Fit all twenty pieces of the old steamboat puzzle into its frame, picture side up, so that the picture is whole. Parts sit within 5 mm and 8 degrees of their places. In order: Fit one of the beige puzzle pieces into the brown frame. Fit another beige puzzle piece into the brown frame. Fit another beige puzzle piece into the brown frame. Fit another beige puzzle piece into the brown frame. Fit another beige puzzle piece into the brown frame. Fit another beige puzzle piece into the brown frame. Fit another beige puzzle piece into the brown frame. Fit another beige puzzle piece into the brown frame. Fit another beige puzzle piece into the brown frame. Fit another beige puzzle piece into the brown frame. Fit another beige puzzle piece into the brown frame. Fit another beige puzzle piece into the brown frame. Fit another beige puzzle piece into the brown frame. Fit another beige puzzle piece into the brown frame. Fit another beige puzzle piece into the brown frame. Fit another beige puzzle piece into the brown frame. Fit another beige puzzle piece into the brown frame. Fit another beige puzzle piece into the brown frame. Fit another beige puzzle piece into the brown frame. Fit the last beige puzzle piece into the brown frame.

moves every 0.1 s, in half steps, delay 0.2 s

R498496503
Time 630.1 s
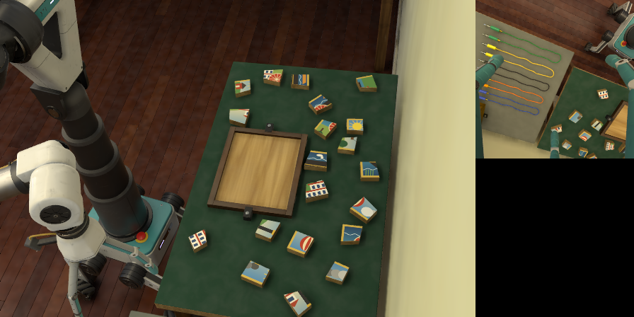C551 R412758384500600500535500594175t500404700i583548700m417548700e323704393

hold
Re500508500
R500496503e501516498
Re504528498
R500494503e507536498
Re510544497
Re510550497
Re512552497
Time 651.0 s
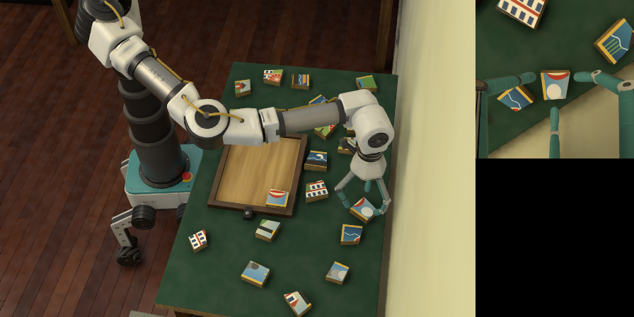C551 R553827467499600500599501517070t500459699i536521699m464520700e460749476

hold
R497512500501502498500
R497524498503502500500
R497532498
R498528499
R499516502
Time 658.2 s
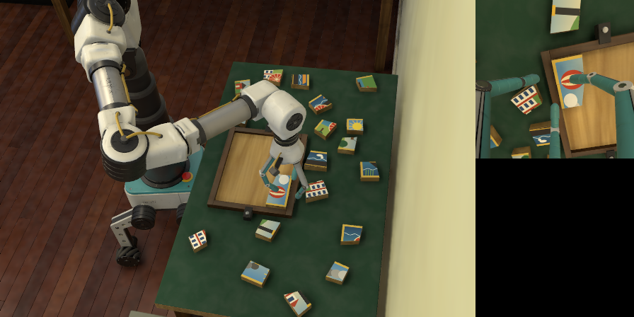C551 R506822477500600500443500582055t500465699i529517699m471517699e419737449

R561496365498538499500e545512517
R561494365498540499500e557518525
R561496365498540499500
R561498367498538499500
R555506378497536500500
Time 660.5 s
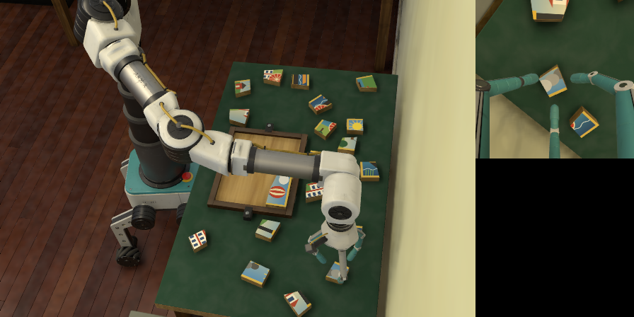C551 R532827422501600500493500600060t500463699i531518699m469518699e448743464

R493532505499506502500
R493528505
hold
R495506503
hold
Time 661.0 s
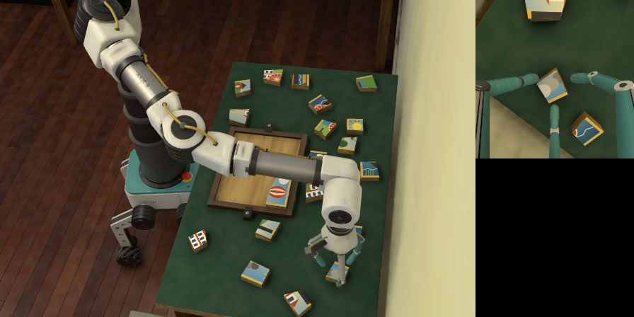C551 R531832422500600500496500600060t500463699i531518699m469518699e449745465

Rt500502500i498499500m502499500
R496496505t500508500i493496500m507496500
R496498505t500511500i490494500m510494500
Rt500511500i490494500m510494500
Rt500501500i495497500m501499500
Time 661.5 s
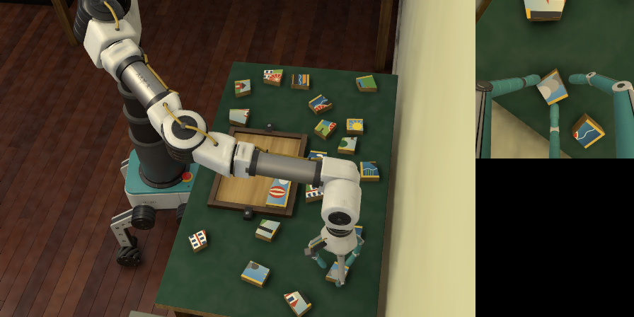C551 R531833422500600500496500600049t500469699i527515699m473516700e449746465

Rt500504499i498499499m506495498
Rt500505498i497499498m508493497
hold
Ri498499499m506493498
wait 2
R495486503
R495474503
R495456506501502498500
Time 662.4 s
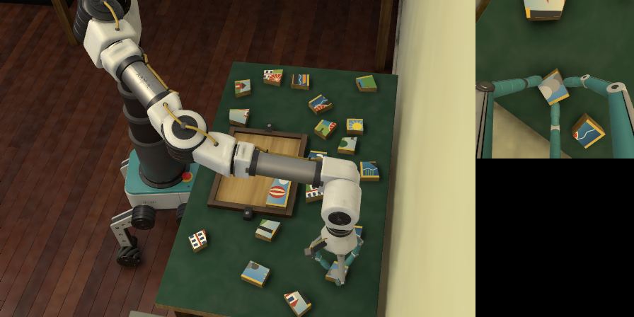C551 R531833422500600500496500600042t500470699i520511698m475516700e449746466

R494444511501504498500
R489444524500510500500
R483452540500518500500
R473466573500532500500e443488463
R461476604500544500500i499500500m506492498
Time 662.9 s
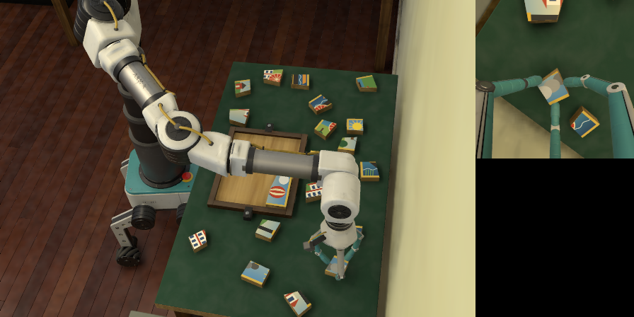C551 R531826423500600500498500600042t500470699i520511698m475516700e446743463

R449486633502558501500
R441492652502568501500
R440496664503574500500
R439498668503576500500
R437498670503576500500
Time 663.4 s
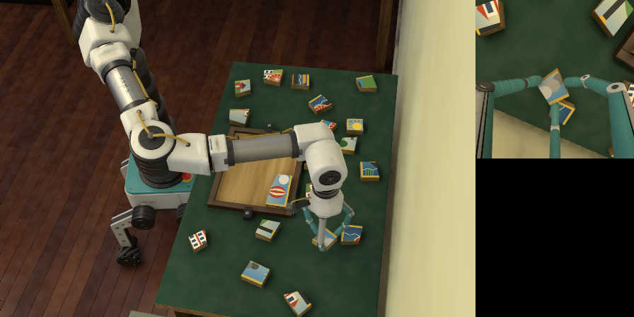C551 R524821443500600499528501596042t500470699i520511698m474516700e432741454

R437498670503576500500
R439496668502576501500e488500496
R438498665502576501500
R444502652502570501500
R450508634503562500500
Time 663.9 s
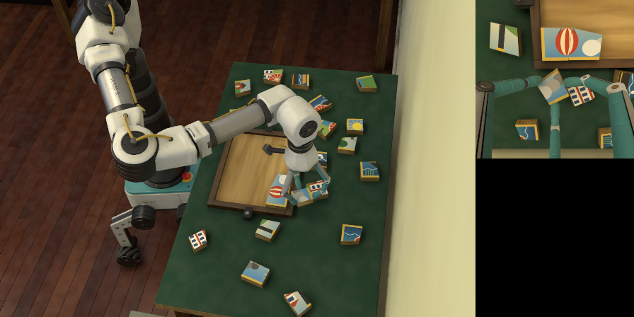C551 R512822476500600499572500569042t500470699i520511698m474516700e423740451

R462514603503548500500
R474516571502534501500
R485512542
R492506519502508501500
hold
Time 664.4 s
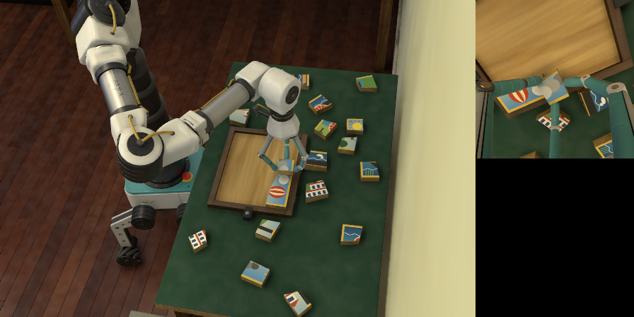C551 R503824501500600500593500536042t500470699i520511698m474516700e425744452

hold
hold
hold
hold
hold
R500498500
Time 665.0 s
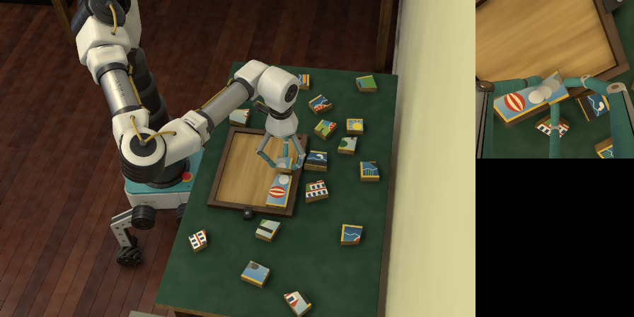C551 R502825503500600500595500532042t500470699i520511698m474516700e426745453

hold
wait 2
R499508502498500499500
R500520500
R501528498
R502528497
